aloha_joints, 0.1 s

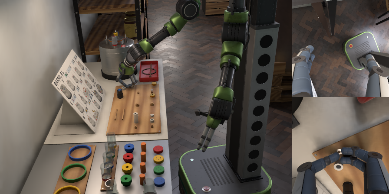R joints -3 5 55 -47 -31 -111, 503 -247 8, 5 -3 -100, -85 52 -6, 1, tips 0 -10 129, 12 10 131, -12 6 129. L joints 58 -5 64 15 -107 -8, 240 340 12, 21 -27 -94, -52 -84 12, 126, tips 0 75 145, 12 -74 147, -12 -74 147. Torso joints 817. Base. Camera 670 1498 868, -14 -87 -47, -98 19 -6
[1.013, -0.082, 1.111, 0.262, -1.866, -0.137, 1.00, 0.000, 0.075, 0.145, 0.012, -0.074, 0.147, -0.012, -0.074, 0.147, -0.045, 0.090, 0.965, -0.825, -0.542, -1.940, 0.01, 0.000, -0.010, 0.129, 0.012, 0.010, 0.131, -0.012, 0.006, 0.129, 0.817, 0.000, 0.000, 0.000]

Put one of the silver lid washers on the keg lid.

[1.013, -0.082, 1.112, 0.262, -1.867, -0.137, 1.00, 0.000, 0.075, 0.145, 0.012, -0.074, 0.147, -0.012, -0.074, 0.147, -0.046, 0.083, 0.980, -0.815, -0.548, -1.950, 0.00, 0.000, -0.006, 0.127, 0.012, 0.007, 0.129, -0.012, 0.006, 0.129, 0.817, 0.000, 0.000, 0.000]
